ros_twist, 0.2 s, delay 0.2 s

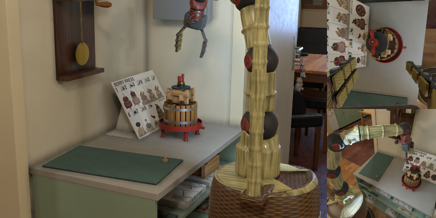R 514 -374 424, 26 -19 -95, -96 -19 -23, 100. Base. Camera -570 1663 715, 50 -83 -24, -86 -52 0

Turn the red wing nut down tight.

finished: true
